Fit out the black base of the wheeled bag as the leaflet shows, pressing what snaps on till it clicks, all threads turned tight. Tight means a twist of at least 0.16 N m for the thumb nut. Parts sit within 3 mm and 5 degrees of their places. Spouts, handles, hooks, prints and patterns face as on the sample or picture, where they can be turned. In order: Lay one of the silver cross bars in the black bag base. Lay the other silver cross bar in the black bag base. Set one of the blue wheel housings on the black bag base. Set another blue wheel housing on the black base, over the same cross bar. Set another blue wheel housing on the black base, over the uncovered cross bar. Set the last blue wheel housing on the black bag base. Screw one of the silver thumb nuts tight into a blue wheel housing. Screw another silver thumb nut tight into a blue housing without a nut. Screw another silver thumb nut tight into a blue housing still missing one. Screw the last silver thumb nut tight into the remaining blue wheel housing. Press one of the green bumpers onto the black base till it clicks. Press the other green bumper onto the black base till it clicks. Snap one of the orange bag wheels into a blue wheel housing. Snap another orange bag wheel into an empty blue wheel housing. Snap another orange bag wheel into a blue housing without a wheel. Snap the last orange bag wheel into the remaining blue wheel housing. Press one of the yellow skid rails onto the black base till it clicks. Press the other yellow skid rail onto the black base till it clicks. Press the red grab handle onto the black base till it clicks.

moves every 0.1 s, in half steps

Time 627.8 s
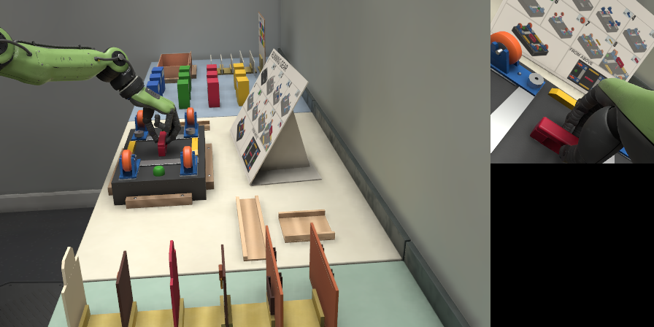C523 R449621570500600500600500506013t515531624i524559625m506560625r490542556e374553516

hold
R499504498t501514496i498492497m500494498r500501501
R499510498t502527489i497485494m499488494r500500502
R499514496499500502500t505540479i496479490m499481490r500500501
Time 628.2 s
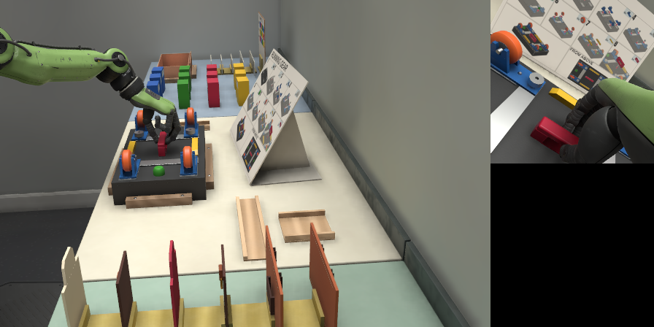C523 R449622570500600501600500506011t515533624i523559625m506559625r490542557e374553516

R498520493t506542478i496478490m499480490
R498526491t506541478r500501499
R497530489499502504500m503480489
R495534488i494479491
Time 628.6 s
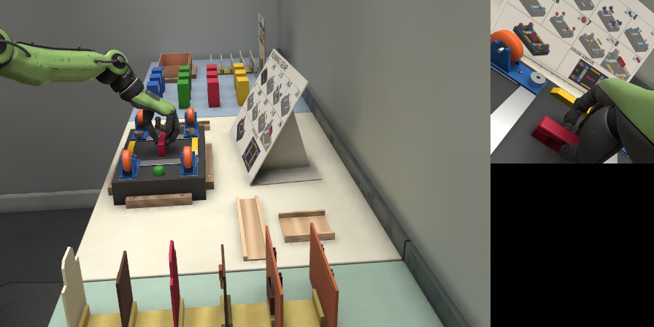C523 R449623570500600501600500507010t515533624i527558625m504558624r490543556e374554517

R495536488498502506500
R495536488
Ri490481491m500481491r500500499
Rt505539478i490481491m500482491
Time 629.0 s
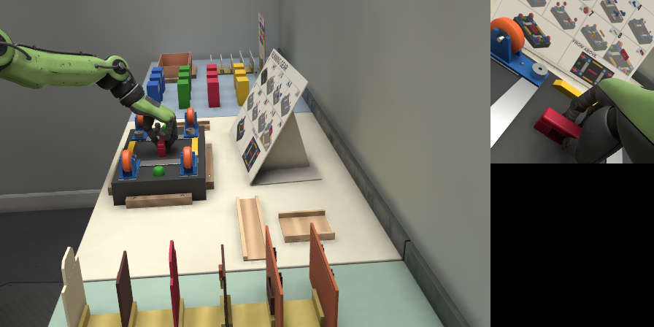C523 R448626569498600501600502506000t516541621i528553623m505548619r490543556e373555518

Ri491485494m500490496
Rt504528485i495487495m500493496
R504504495t502510496i502495498m500497498
R504500499t500499500i504501500m499501499
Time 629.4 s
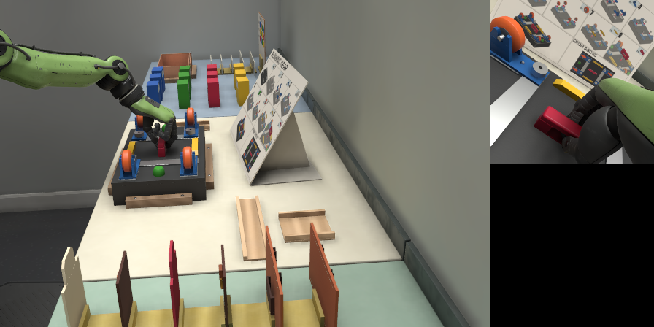C523 R448627568498600500600502506000t517541621i524552622m506547620r490543555e373555518

R504496501500500500500t499498500i504503501m499502500
R503492503t499497500i504505501m499504500
R502480507501498496500t499497500i503506501m500504500
R503470509t499498500i502505500m500505500r500500501
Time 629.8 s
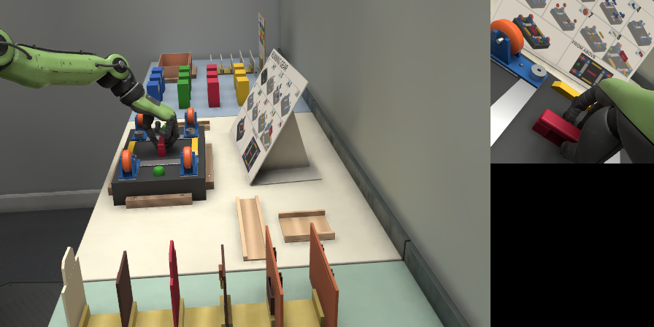C523 R448625568498600500600502506007t516535622i529558623m505555622r490543555e373554517

R502472507t500499500i501503500m500502499
R502480507t500501499
R499488504501500498500t500504498m500495496
Rt501506498m500495497
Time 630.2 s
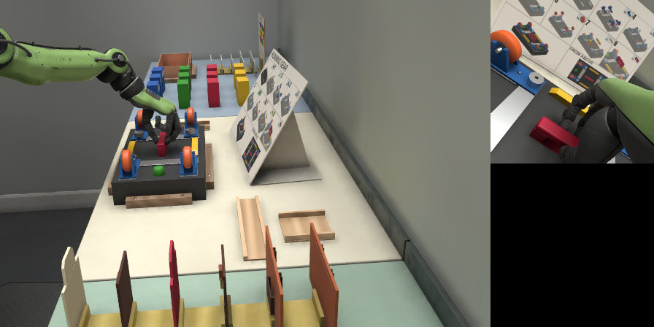C523 R449622569500600501600500506014t515530623i529560623m505559622r490543556e374553516

Rt500499501i497500501m501504502r500497510
R498498501t500501501i494502501m502504502r500497509
R497498503t500505500i495501501m501502502r500499504
Rr500500497
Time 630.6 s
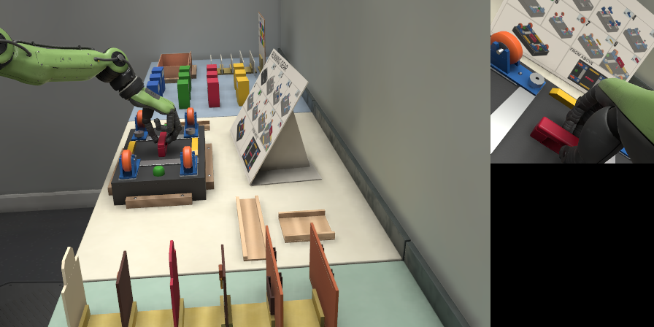C523 R448622570500600501600500506016t515531624i524562625m506562625r490541564e374553516

R499500502i499498500m500498500r500500497
Rt501504500r500500497
hold
Rt501505499i500498500m500498500r500501498
Rt501506499r500501498
Ri500497499
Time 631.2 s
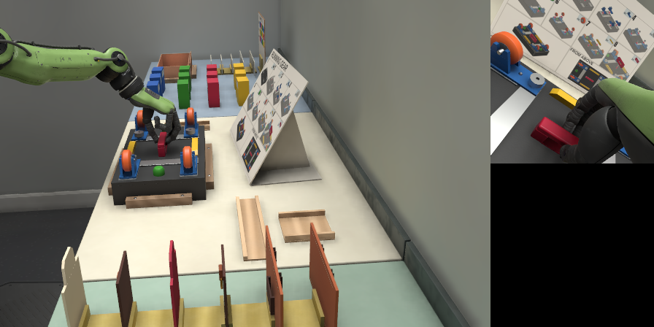C523 R448621570500600501600500506014t514532624i524561625m506561625r490541559e374554516

Rm500497499r500501499
hold
Rt501506498
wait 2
R499498502
R499496502
R500494500
R499490502
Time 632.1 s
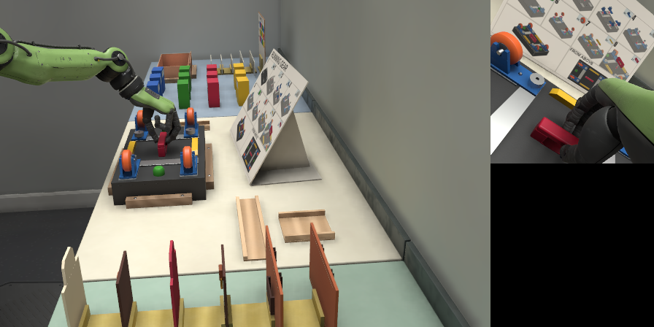C523 R448621570500600500600500506014t515532624i524561625m506561625r490542558e374553516

hold
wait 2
Rt501503499i500499500m500499499
Rt500501500i500501500m500501500
Rt500499500i500502500m500502500
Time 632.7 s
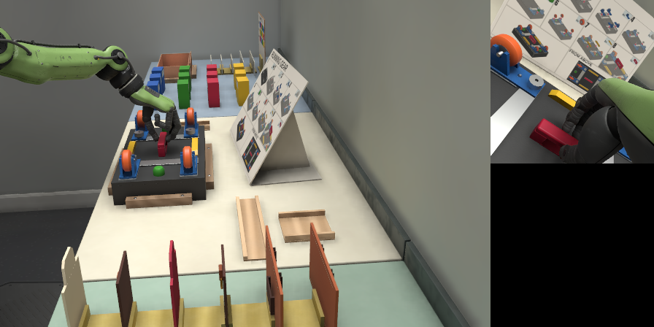C523 R448620570500600500600500506015t515531624i524561625m506561625r490542558e374553516

Rt500497500i500503500m500503500
Rt500496500i500504500m500504500
Rm500504500r500500501
Ri500502500r500499504
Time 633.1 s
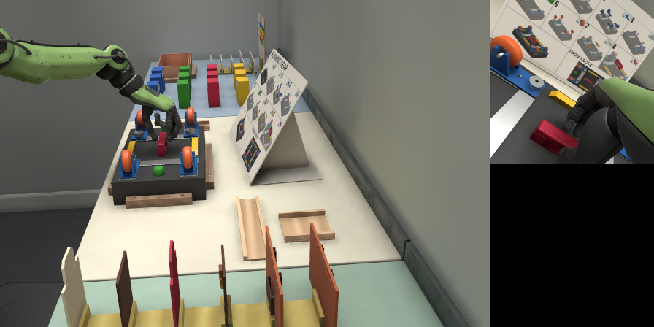C523 R448620570500600500600500506023t514527624i524565625m506566625r490542558e374553516

Rr500499505
Ri500501500m500501500r500499505
Rr500499504
hold
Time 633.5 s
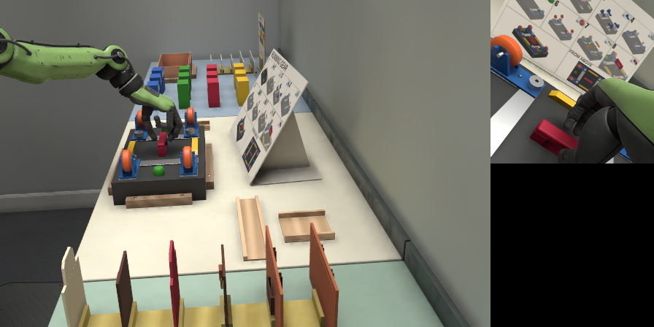C523 R448620570500600500600500506025t514527624i524567625m506567625r490541564e374553516

hold
R500486500t501491500i500509500m500508500
R498470499499502498500t501483500i500517500m500517500
R489446497t500480500i500520500m500520500
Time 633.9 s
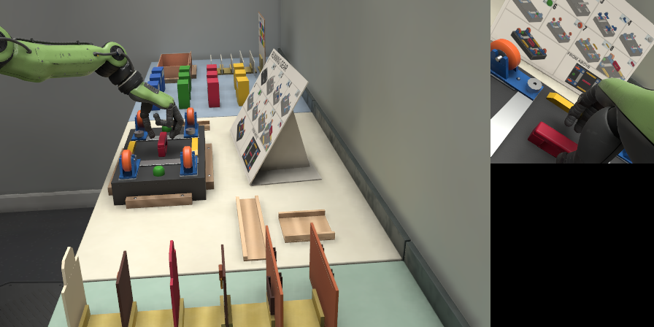C523 R448618570500600500600500506035t515522624i524572625m506572625r490540566e374552515

R473428494499502496500t500486500
R452422492
R438424492
R433430494
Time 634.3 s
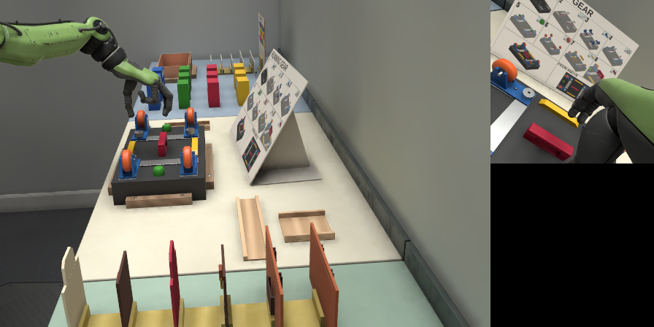C523 R441603569503600500600497505069t515505624i524589625m506589625r490540566e375543503

R436438497499498502500
R450456500
R466474500
R484490499
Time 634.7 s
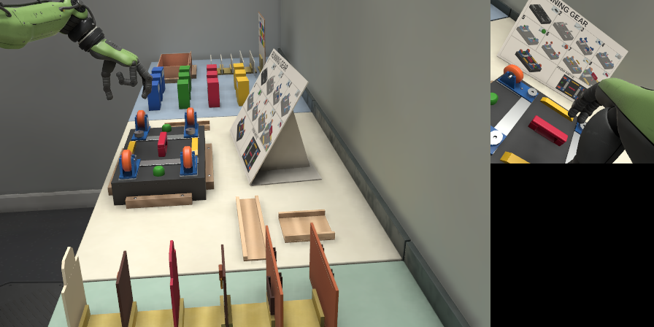C523 R429591568502600500600498506070t515504624i524589625m506589625r490540566e376536497

hold
R498502501500500500500
hold
hold
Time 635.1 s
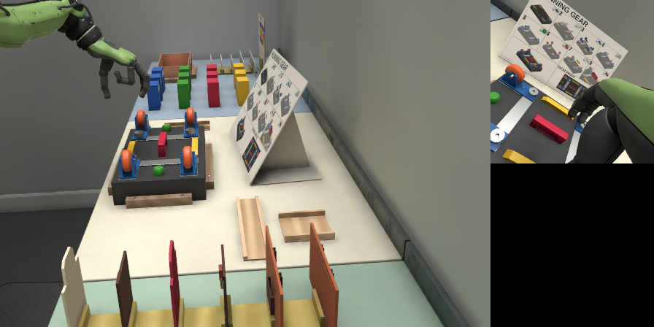C523 R428591568501600500600499506070t515504624i524589625m506589625r490540566e376536497

R500500500
hold
hold
hold
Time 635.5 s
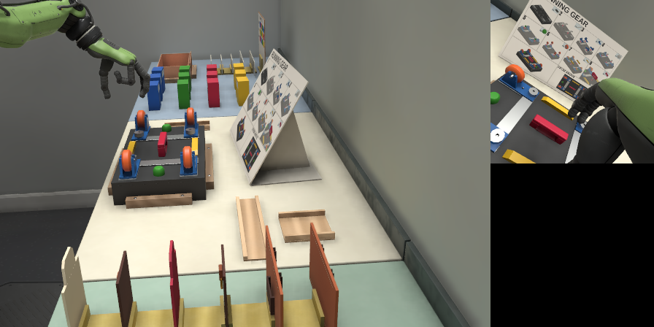C523 R429591568502600500600499506070t515504624i524589625m506589625r490540566e376536497

hold
hold
hold
hold
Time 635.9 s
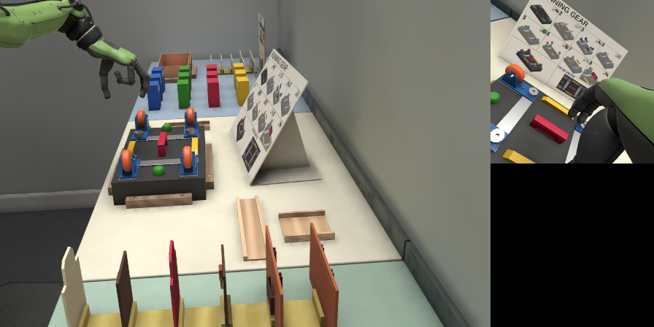C523 R428591568501600500600499506070t515504624i524589625m506589625r490540566e376536497

done
